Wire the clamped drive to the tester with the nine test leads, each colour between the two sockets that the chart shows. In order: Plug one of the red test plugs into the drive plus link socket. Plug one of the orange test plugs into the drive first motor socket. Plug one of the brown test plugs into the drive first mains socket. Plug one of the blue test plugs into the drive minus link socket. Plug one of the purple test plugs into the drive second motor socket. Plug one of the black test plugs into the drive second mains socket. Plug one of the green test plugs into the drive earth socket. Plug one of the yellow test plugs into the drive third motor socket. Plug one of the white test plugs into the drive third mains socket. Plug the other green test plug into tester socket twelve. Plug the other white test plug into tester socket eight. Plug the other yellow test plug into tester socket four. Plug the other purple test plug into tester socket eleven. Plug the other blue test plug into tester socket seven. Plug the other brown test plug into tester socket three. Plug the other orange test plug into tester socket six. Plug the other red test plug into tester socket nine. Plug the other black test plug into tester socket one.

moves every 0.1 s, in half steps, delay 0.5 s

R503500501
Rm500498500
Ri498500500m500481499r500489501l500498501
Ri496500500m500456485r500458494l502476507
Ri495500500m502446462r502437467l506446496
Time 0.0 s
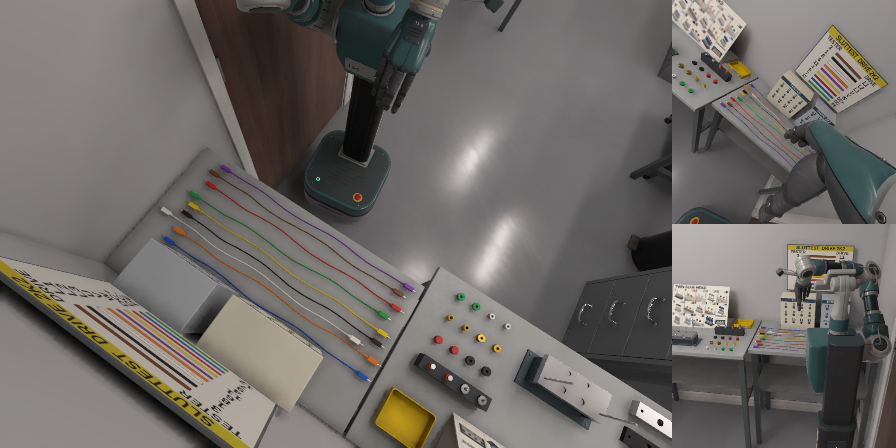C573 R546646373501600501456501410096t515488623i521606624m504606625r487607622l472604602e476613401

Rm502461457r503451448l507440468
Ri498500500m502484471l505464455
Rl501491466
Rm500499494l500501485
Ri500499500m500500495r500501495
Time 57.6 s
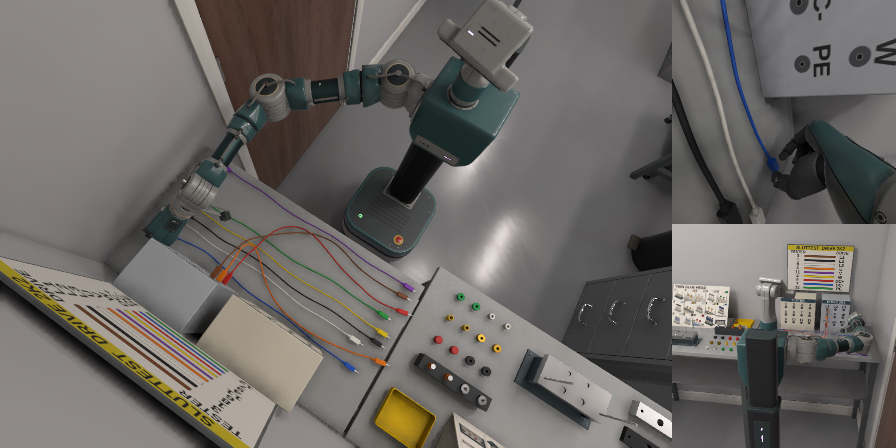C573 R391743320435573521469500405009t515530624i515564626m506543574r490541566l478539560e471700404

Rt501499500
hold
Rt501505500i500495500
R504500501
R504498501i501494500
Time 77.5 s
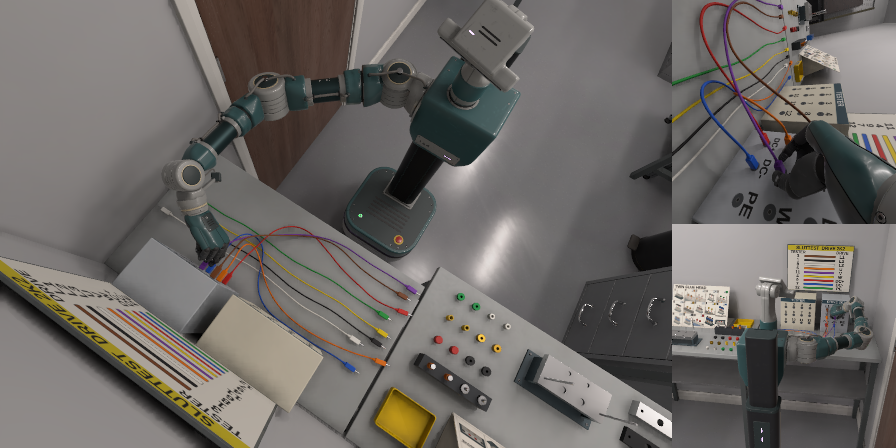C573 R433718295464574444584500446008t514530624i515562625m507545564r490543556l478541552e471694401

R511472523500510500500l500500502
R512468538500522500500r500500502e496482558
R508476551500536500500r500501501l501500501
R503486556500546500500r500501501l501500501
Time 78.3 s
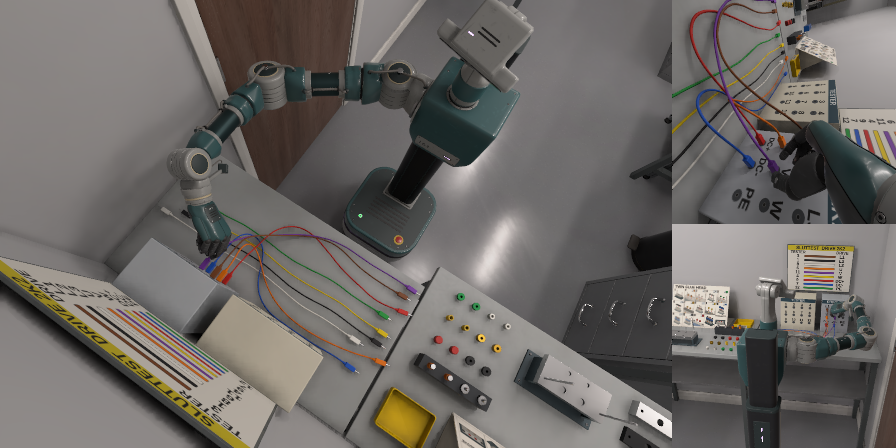C573 R434712301458574448578500437009t515530624i515564625m506543574r490539565l478539558e470692408

R463526542499556499500
R463530542500556500500
R461532538500556500500
R463538532500556500500
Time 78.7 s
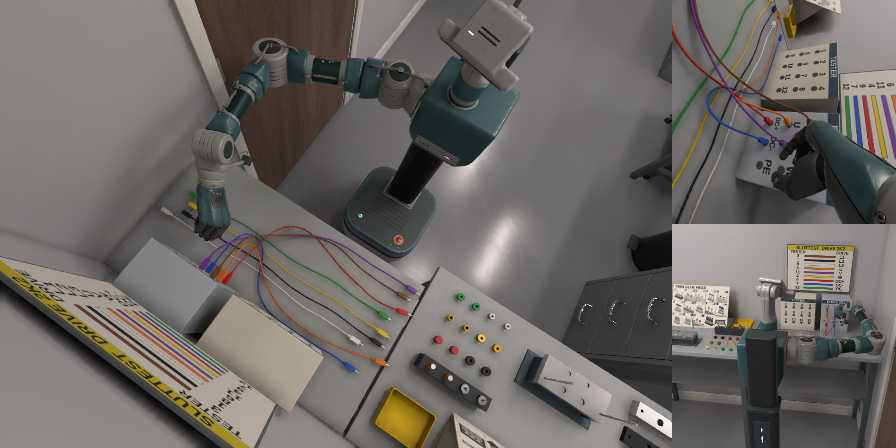C573 R430713313440574468548501412009t515530624i515564625m506543574r490540566l479539559e472689423

R466544526501558501500
R467548524500558503500
R471552520499554501500e494512459
R474550517500550500500
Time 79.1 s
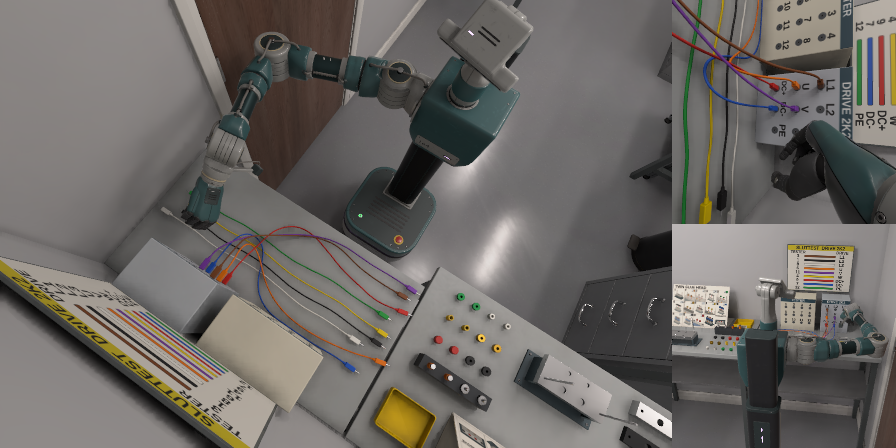C573 R421719324433574494509500400009t515530624i515564625m506543574r490540566l479540559e473690428

R481538512500538500500
R489528506501526501500
R496512504501514501500
hold
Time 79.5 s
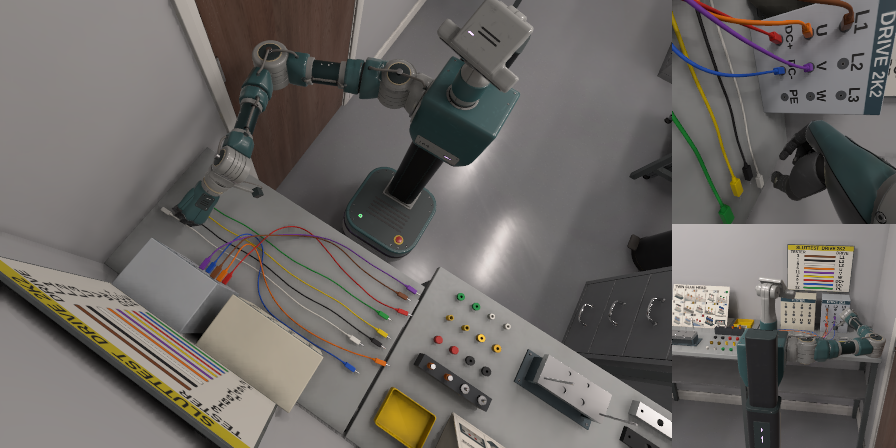C573 R414729331436573522468500405009t515530624i515564625m506543574r490540566l479540559e472692424

hold
hold
R500506500
R497514500
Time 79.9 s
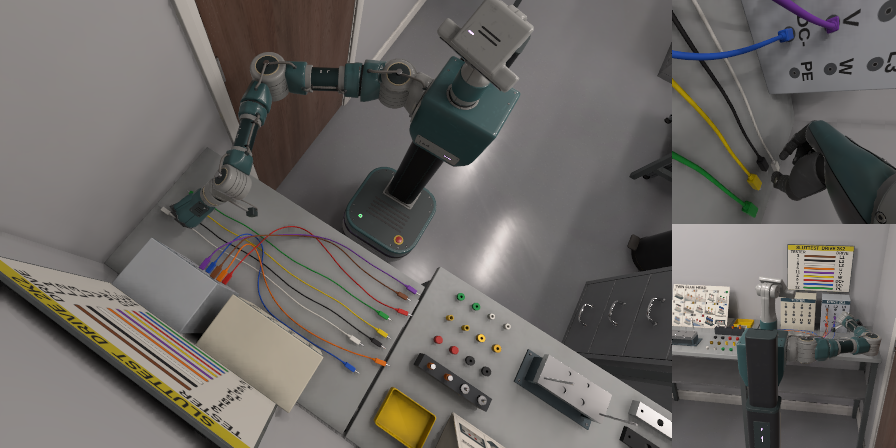C573 R410737333443573537445500416009t515530624i515564625m506543574r490540566l479540559e471695417

R494524500
R493528499
R496526502
R499520501
R501512501
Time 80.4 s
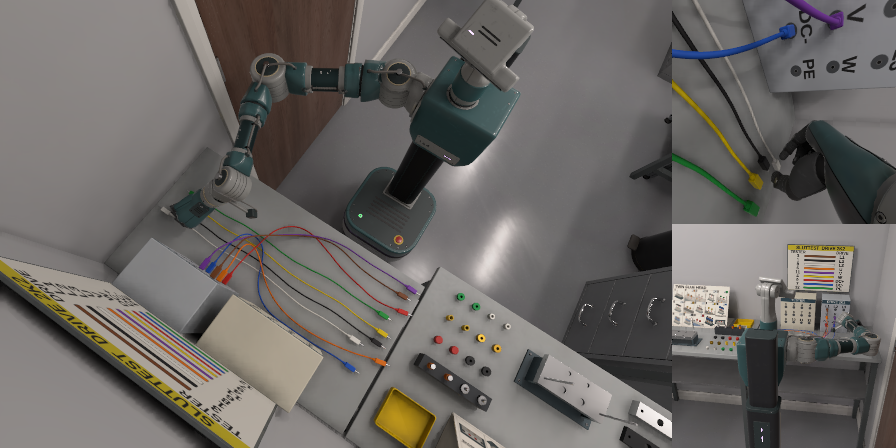C573 R410737333443573538445500417009t515530624i515564625m506543574r490540566l479540559e471695416

R503508500
hold
hold
R504500501t501502500i500498500
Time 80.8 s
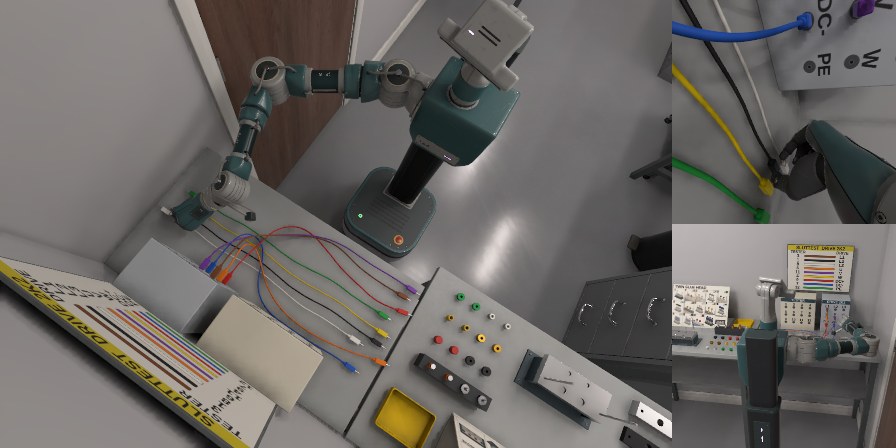C573 R408743333443573538445500417009t515530624i515564625m506543574r490540566l479539559e471697415

R506498503t501504500i500496500
Rt501504500i501495500
Rt501504500i501495500
Rt501504500i501495500
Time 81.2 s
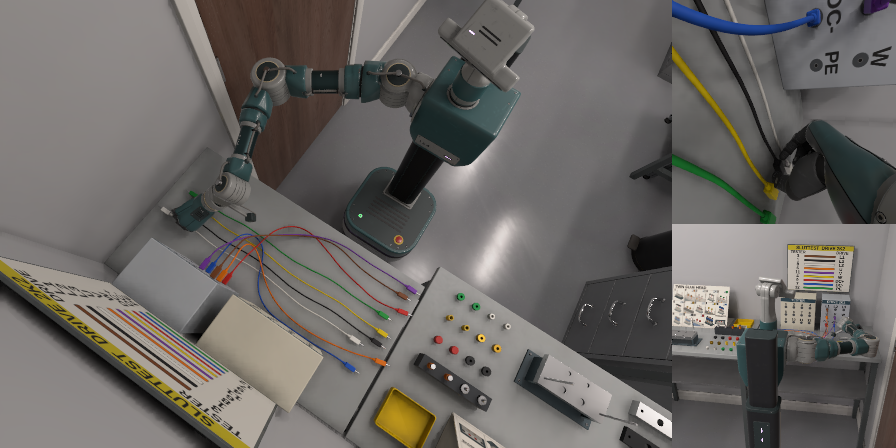C573 R408745333443573538445500417009t514530624i515564625m506543574r490540566l479540559e471698415

Rt500504500i500494500
R503500503t500499500i500496499
R503498503t501510497i502488496m500500499r500500499l500500499
R503492503t502520492i504479491m500500497r500500497l500500497
R503480500500496500500t503525490i504477490
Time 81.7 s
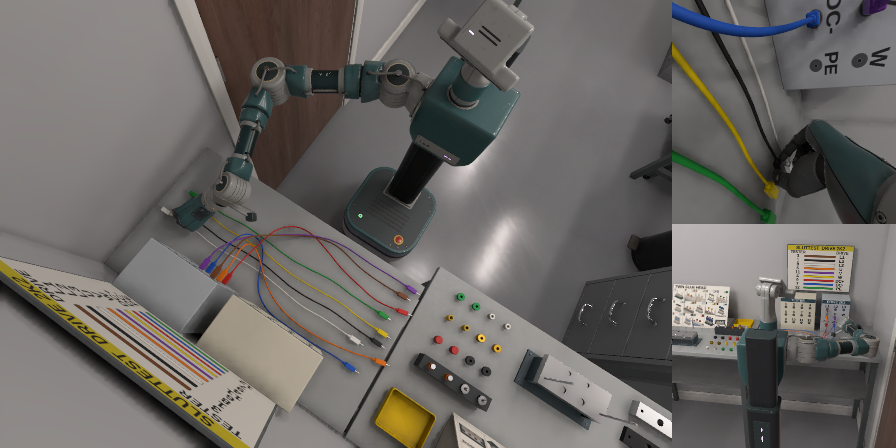C573 R408745334443573538445500417004t515534624i516561626m506543574r490540566l479540559e471698415

R508458494500488500500t502516494i502485494m500500497r500500497l501500498
R516440491500480500500t502511496i500488495m500500497r500500497l501501498
R525428485499466501500m500500497l501501498
R530426479499454501500t503512496m500500497r500500497l500500498
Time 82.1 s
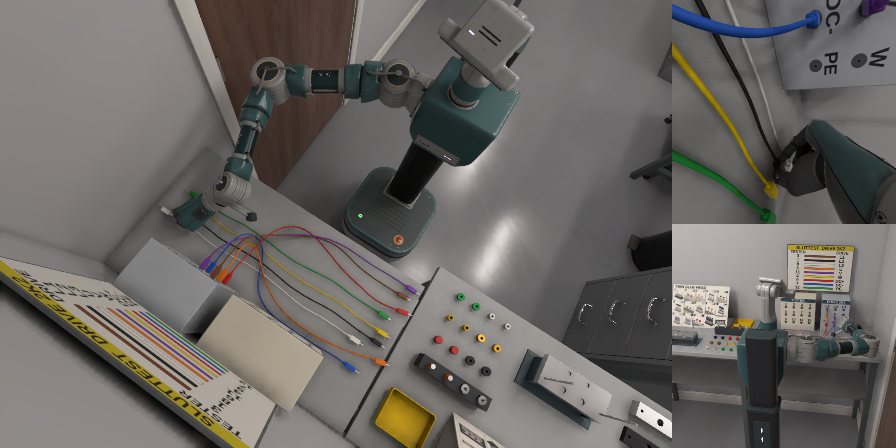C573 R408745334443573538445500417001t515534624i516558626m506543574r490540566l479540559e471698415

R533428476500448500500t503514495m500500497l500500498
R537432474500446500500t503517494i503485494m500500497r500501497l500500498
R540436474500444500500t503519493i503482493m500500497l500501498e503478524
R544438475500444500500t503522492i504479491m500500497e501478514
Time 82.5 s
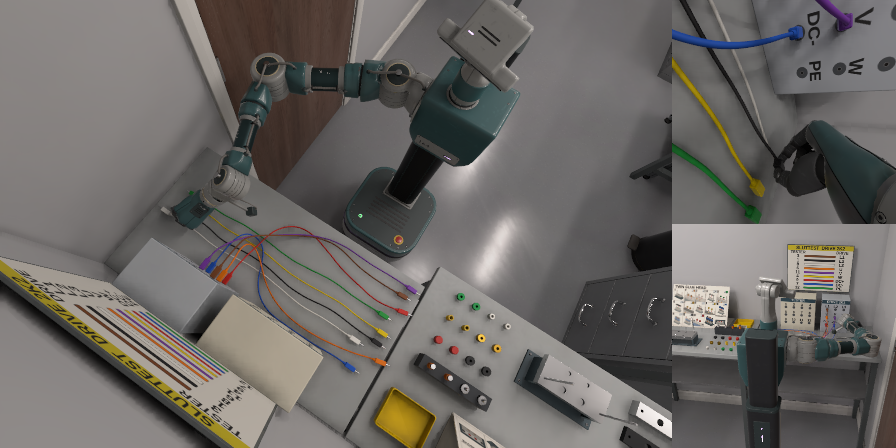C573 R409737332440573533452500412000t514536624i516558625m506544570r490540562l479540556e471695418

R547440475500446500500t504524490i505477489m500501498r499501499l500501499
R551444473500444500500t504526488i505474487
R552446472501444499500r499501499
R551450470501444499500r500501499
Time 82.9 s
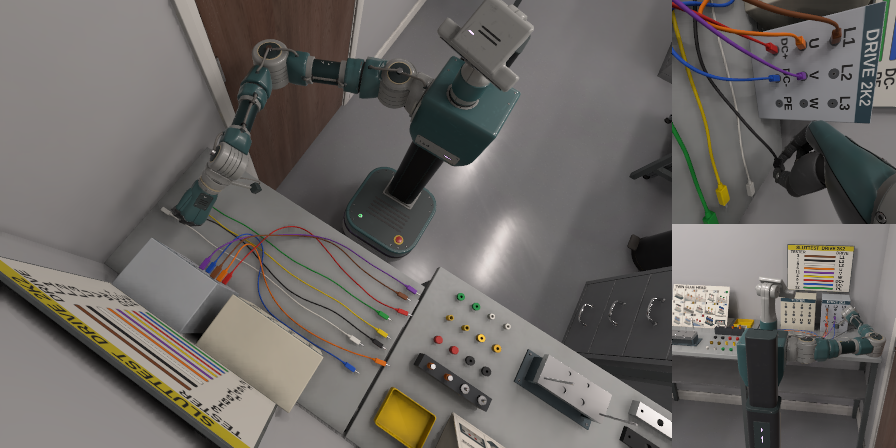C573 R415722326432573510486500401000t515536624i516558625m506544566r491540559l479540553e472691425

R546460466501444499500t504526489
R541470464500446500500
R530484457499448499500
R519500452500450500500
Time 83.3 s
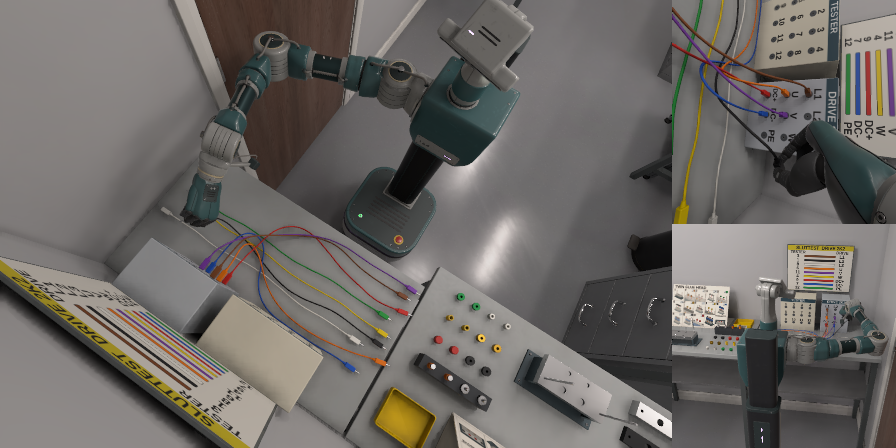C573 R425710319434573482527501404000t515536624i516557625m506545563r490542557l478542551e472687427

R506512454500460500500
R498518460500474500500t504523491i504477490r500501499e498502442
R496514475500486500500t504520492i503480491m500500499l500500499
R498506487t503512496i502488496
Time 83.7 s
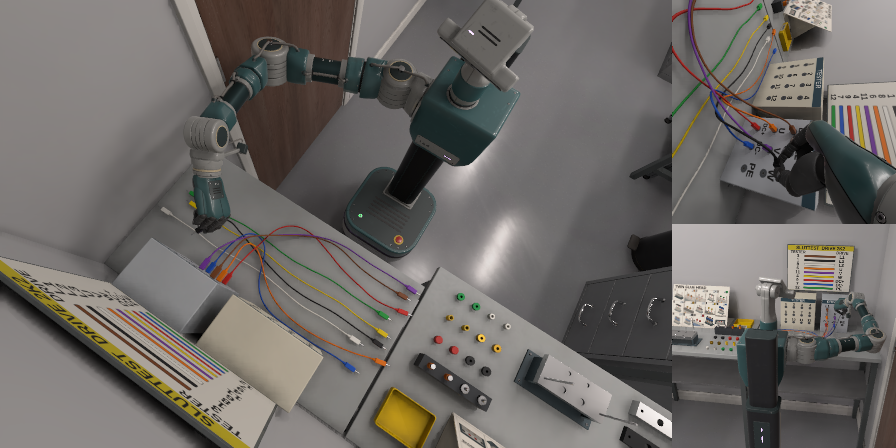C573 R435701311447574458563501422000t515537624i517557625m506545563r490542556l478542551e471687421

R500502497t502511496i502489496
R501500499
hold
hold
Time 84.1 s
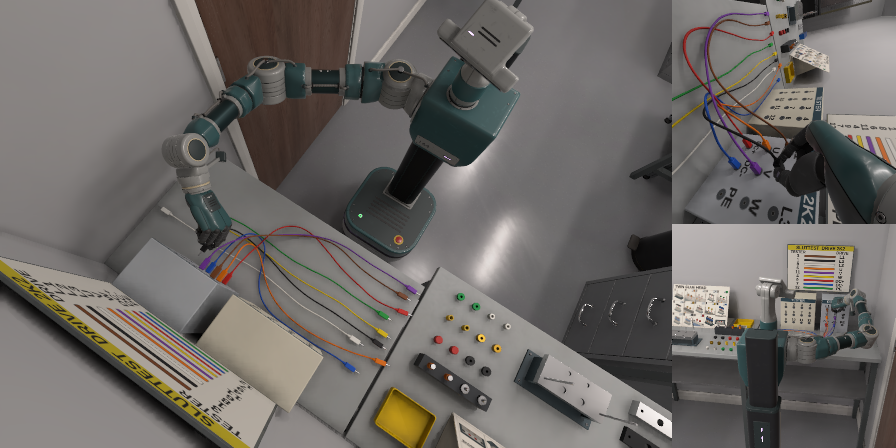C573 R437703301462574444583500444000t515536624i516557625m506545563r490543556l478542551e470688408

hold
hold
R501498499
R498498496
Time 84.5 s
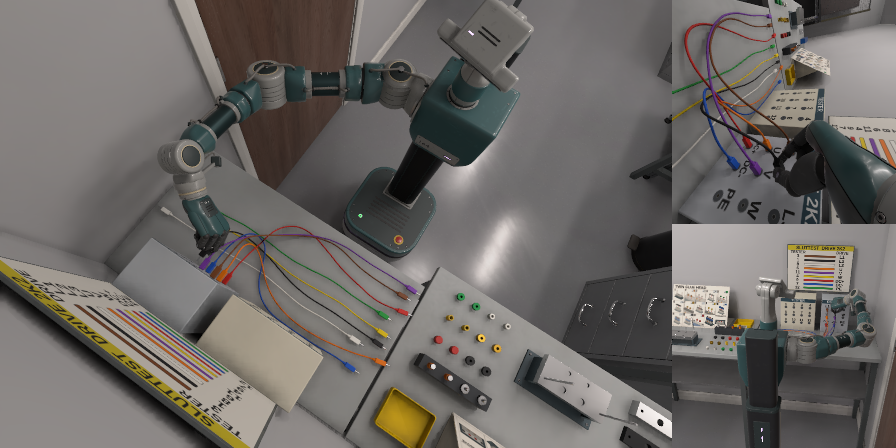C573 R436704299464574443584500446001t516536624i516558625m506545562r490543555l478542550e470688405

R497496492
R495496490500500503500
R495496490
R498498490
R498498493
R498498496
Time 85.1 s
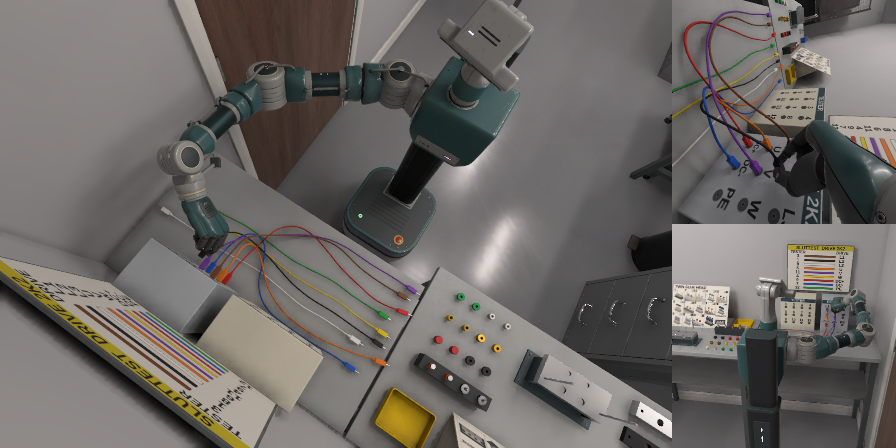C573 R435705298464574443584500446001t516536624i516558625m506545562r490543555l478542550e470688404

Rt501514495i502485494
Rt502517494i503482493
R501498499t502520493i503480492
Rt502522491i504478490
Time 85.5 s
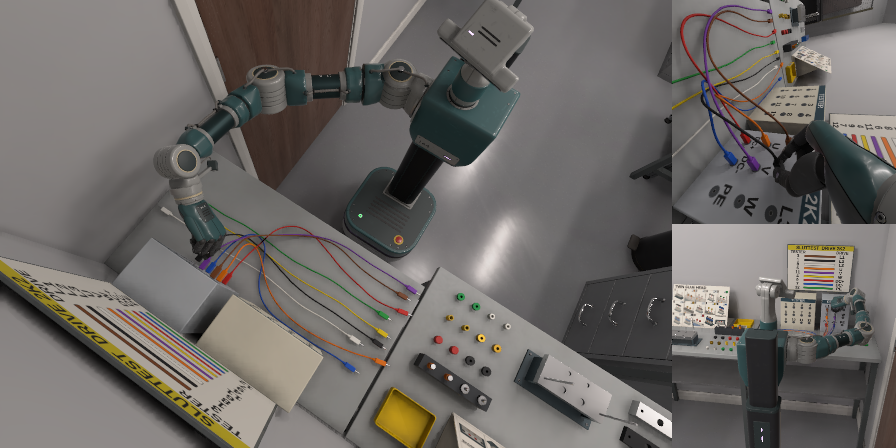C573 R434704296463574443584501446001t516536624i516558625m506545562r490543555l478542550e471687401

Rt503525489i505475488
Rt503527487i506472486
R500498497t504529486i506471485
R500498494i506470485
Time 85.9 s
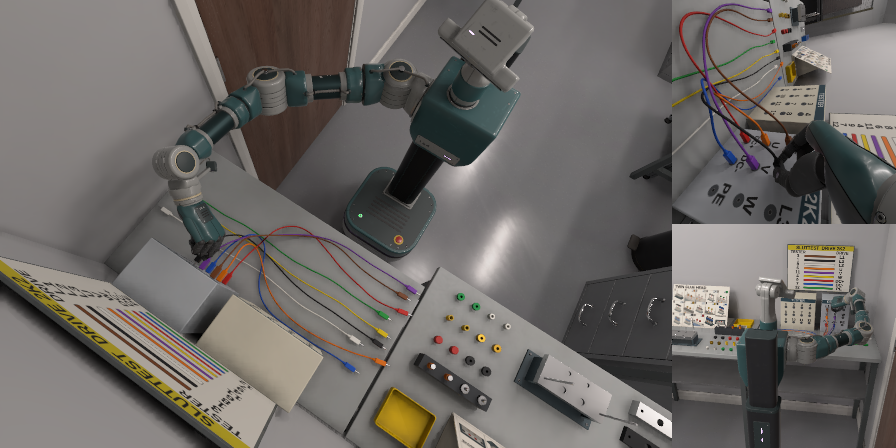C573 R433704296463574443584501446000t516536624i516558625m506545562r490543555l478542550e471687400

R497500492
R495500490
R495498488
R494500486
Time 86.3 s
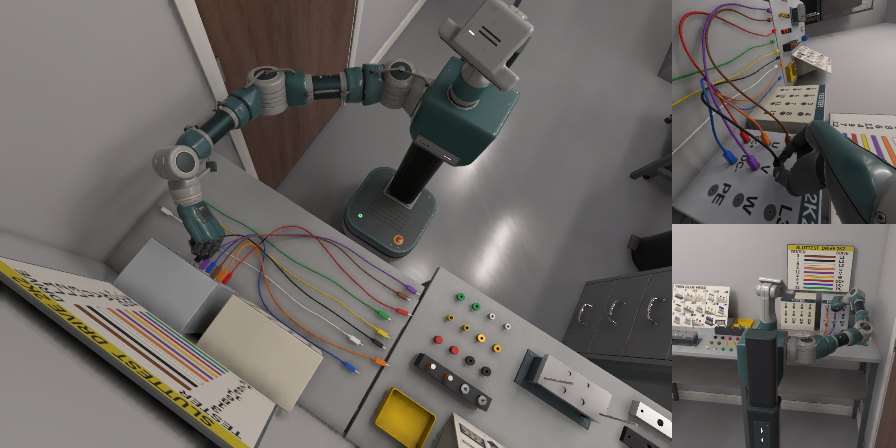C573 R433704296463574443584501446000t516537623i516558625m506545562r490543555l478542550e471687400

R492500485
R491500486t502528487i506470484
R492500488
hold
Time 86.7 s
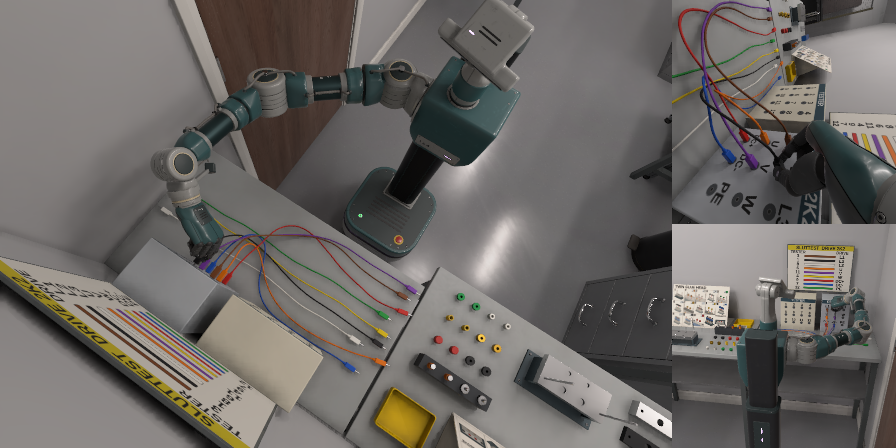C573 R433704295463574443584501446000t516537623i516558625m506545562r490543555l478542550e471687398

R492502488
R494502489
R498502496
R503502503
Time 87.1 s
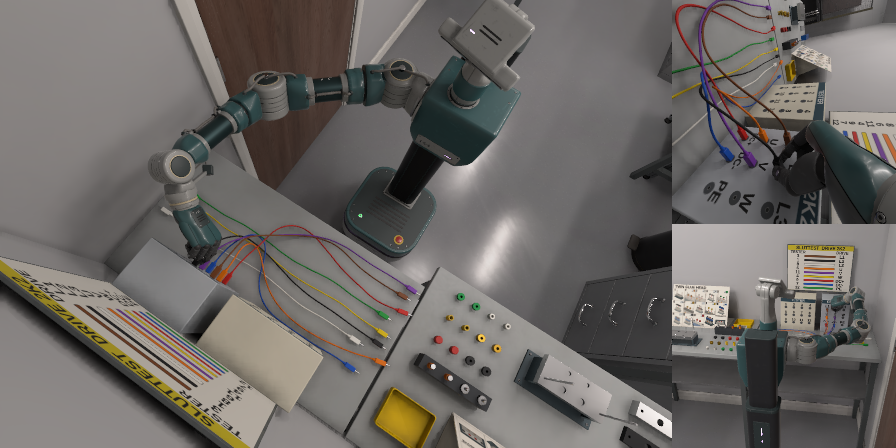C573 R432704293463574444584501446000t518537623i516558625m506545562r490543555l478542550e471687395

R506502505
R509500508
hold
hold
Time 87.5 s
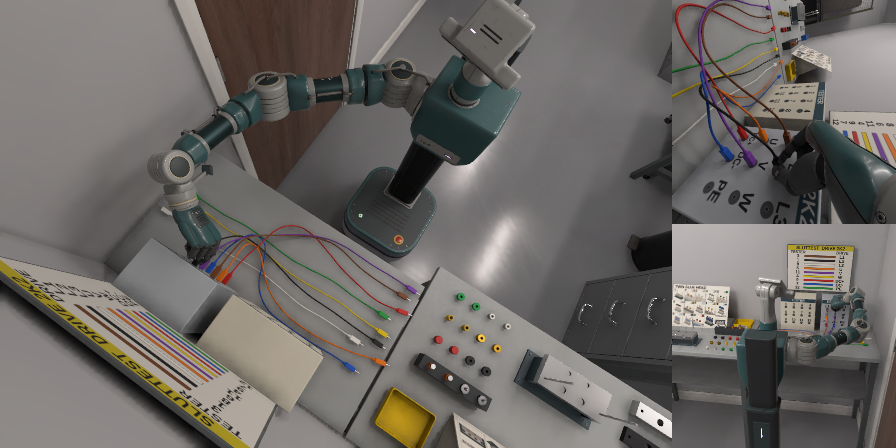C573 R432704293463574444584501446000t518537623i516558625m506545562r490543555l478542550e472687394

hold
Rt502515495i503484494
Rt501500500i500499500
Rt500499500i500501500
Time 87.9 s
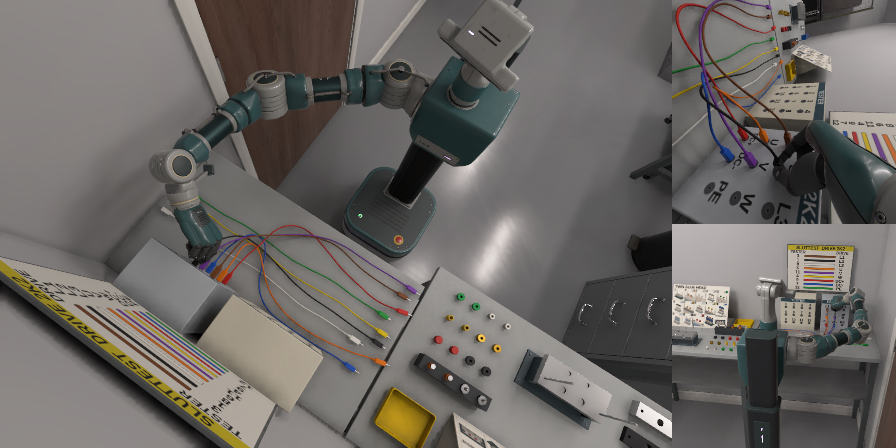C573 R432704294463574443584501446000t516537623i516558625m506545562r490543555l478542550e471687397

Rt500499500i500501500
Rt500499499i500501499
Rt500498499i499502499
Rt500497500i499503500
hold
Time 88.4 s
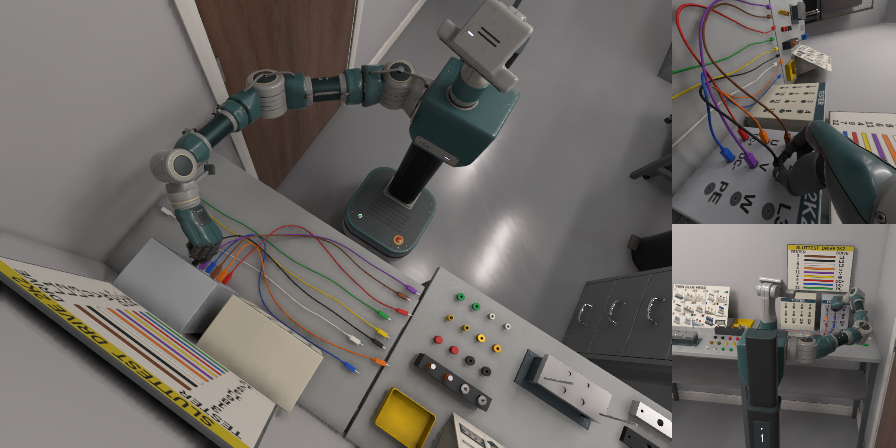C573 R432704294463573443584501446001t516536624i516559626m506545562r490543555l478542550e471687398

R504496504m500499504r500498504l501498502
R506488505t500498501l501498505
R508478515500504500500m500499508r500498507l500499504
R513470530500510500500m500500505r500499504l500499506
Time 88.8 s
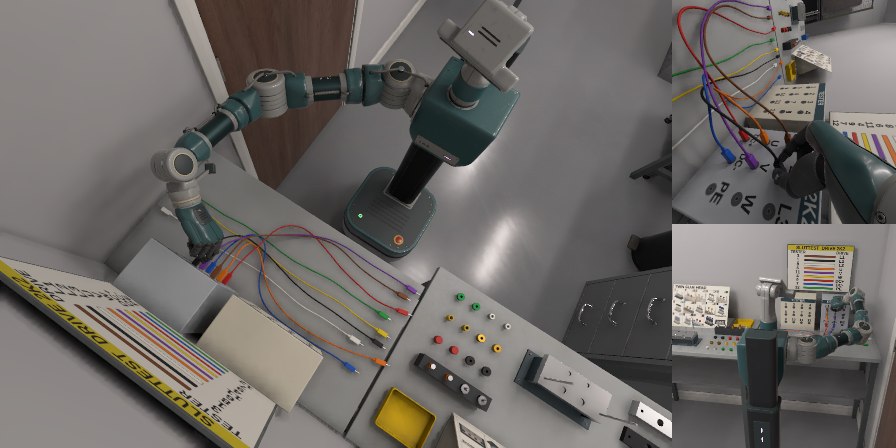C573 R433704294463574443584501446004t516534623i516561625m506545562r490543555l478542550e471688398

R513472549500522500500t499500500m500500503e497490567
R509482565500536500500m500500502r500500502
R501496574500544500500m500500502l500500502
R493512577499548499500m500500502r500500502
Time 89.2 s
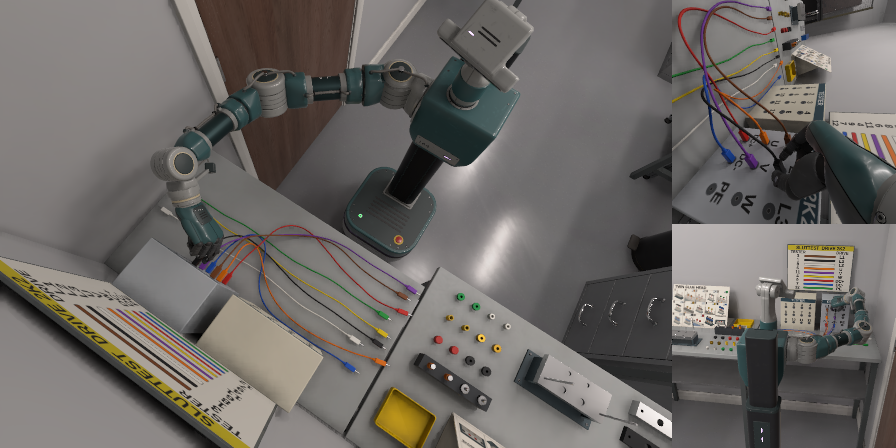C573 R433704295463574443584501446008t516531624i515564626m506544565r490541558l479540553e471687399

R486526576499552499500m500500502r500500502
R480532573500552500500m500500502
R477534571500552500500m500500502
R475538569499552499500m500501502
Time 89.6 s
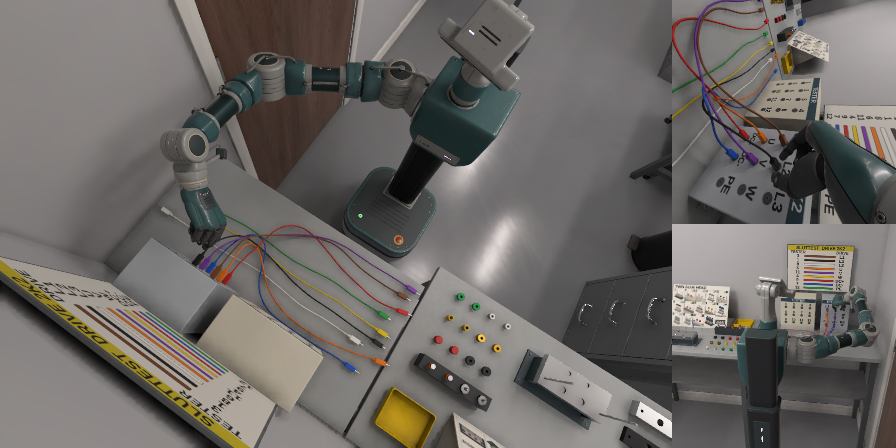C573 R434698304454574450574501433009t515530624i515564626m506543570r490540563l478539558e470685412

R475542566500552500500
R472548561501554499500
R473552551500554500500
R473558543500552500500
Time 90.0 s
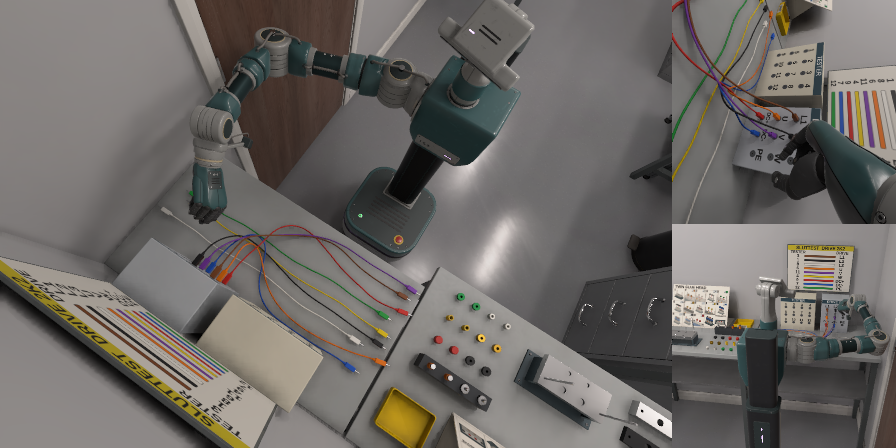C573 R430703322439573470544501410008t515530624i515564626m506543573r490540565l478539560e473686431

R475560534500550500500
R476562527500548500500
R477562520499544501500
R480558514499538501500
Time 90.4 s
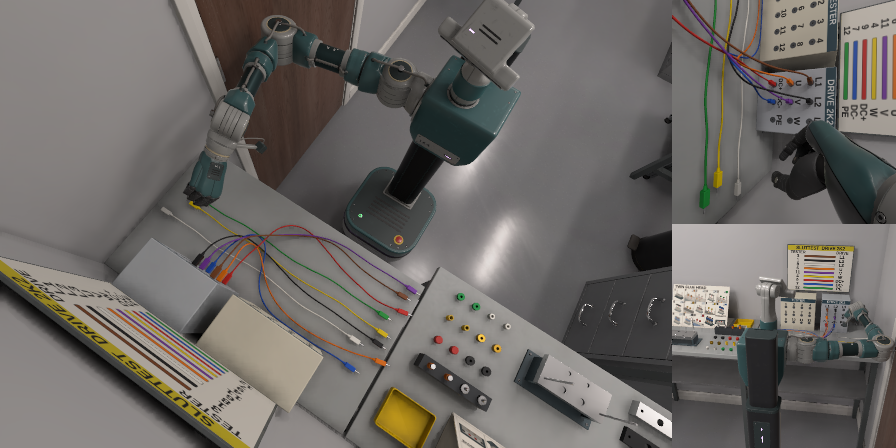C573 R423712337432573496507500400009t515530624i515564626m507544575r490540566l478539560e476687440

R485548511500530500500
R492534506500522500500
R497518503500512500500e495500488
hold
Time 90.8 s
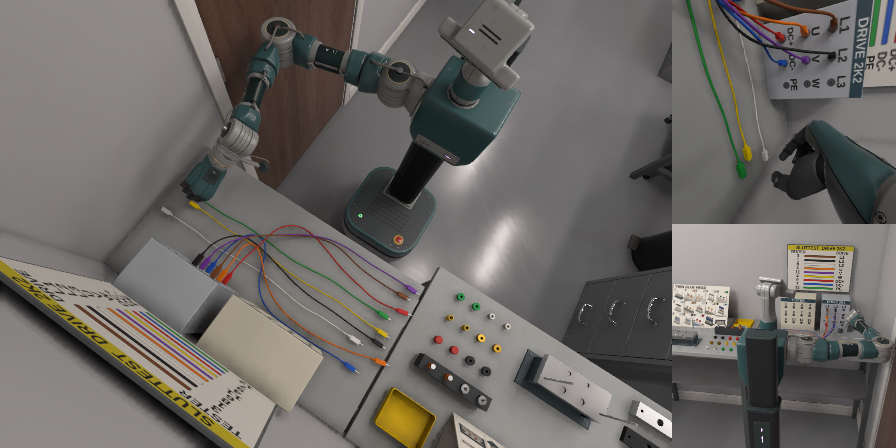C573 R417725346435573521470500405009t515530624i515564626m507544575r490540566l478539560e476689439

R501496501501502501500
hold
R503500500500500500500
R500502500
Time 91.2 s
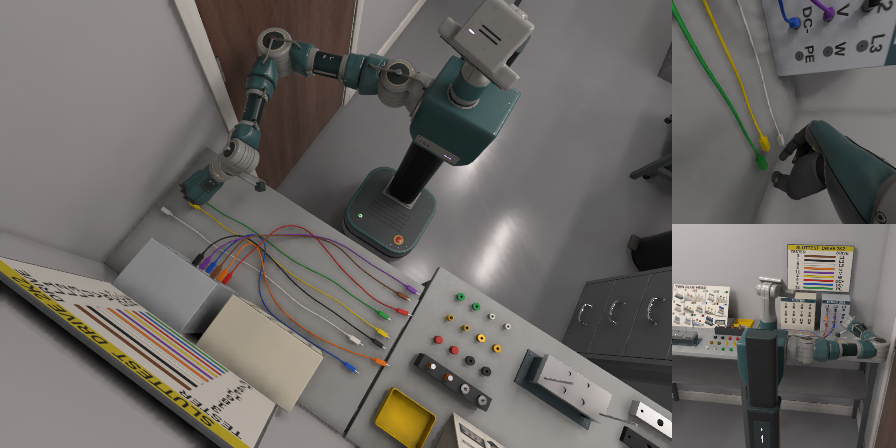C573 R414736349441573534449500414009t515530624i515564626m507544575r490540566l478539560e474692434

R497508503
R493518505
R490526505500502500500
R492526503
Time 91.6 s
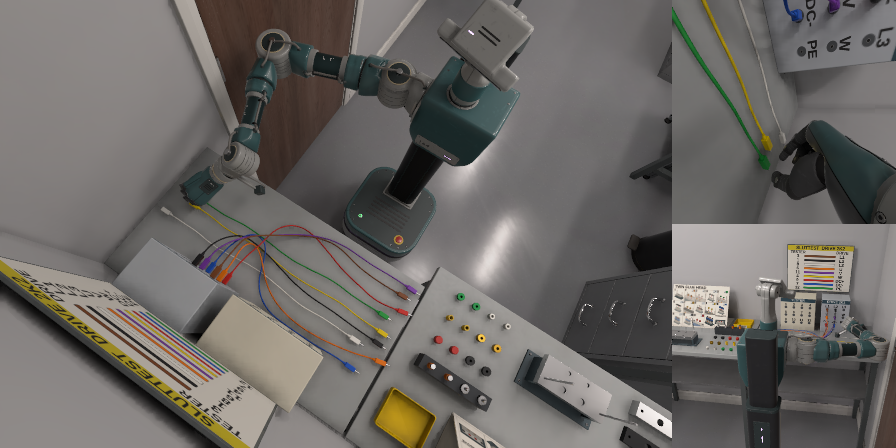C573 R414737349442573536447500415009t515530624i515564626m507544575r490540566l478539560e474692433

R497524500
R503518500
R503512500i500501500
R503508500
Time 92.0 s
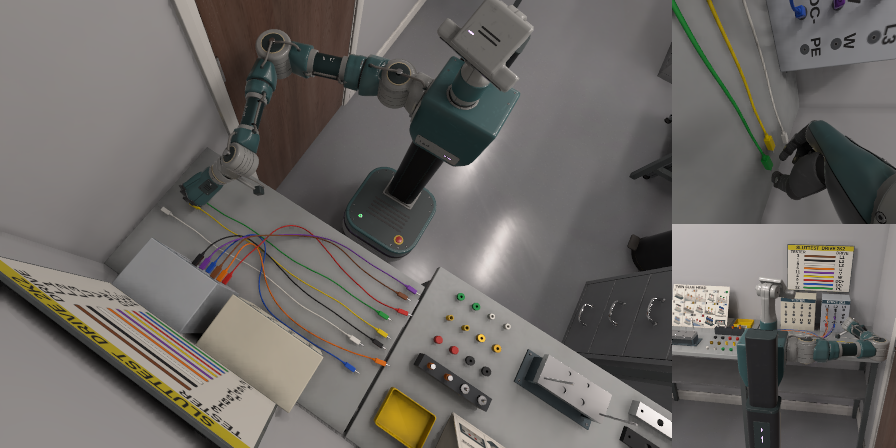C573 R412739350442573536447500415009t515530624i515564626m507544575r490540566l478539560e474692433

R503508500
Ri500502500
Ri500503500
hold
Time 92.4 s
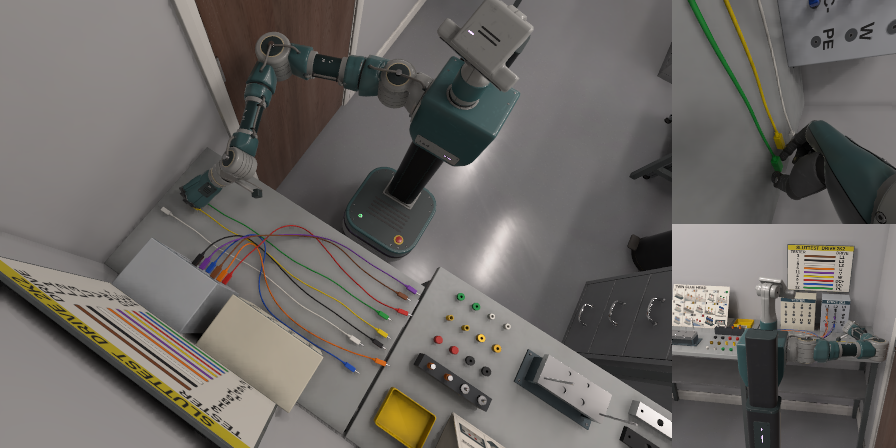C573 R411744350442573537446500416009t515530624i515563625m507544575r490540566l478539560e474693432

R504504498t500505500i500498501
R505500497
R508500497t500505500i500497500
Rt501505500i501495500
Rt501500500i501496500
Rt502510497i502490497m500500498r500500499l501500499
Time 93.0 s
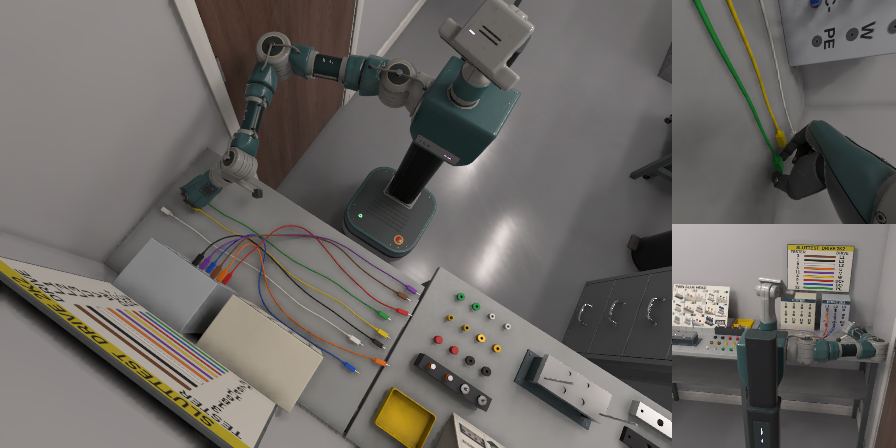C573 R411744350442573536446499416008t515530624i515562625m507544575r490540566l478539560e474693432

Rt503520492i504480491m500500497r500500497l501500497
Rt503528487i505473486m500500497
R504496501t503527488i504474487m500500497r500500497l501500497
R503490500i504473487m500500497r500500497l501501497
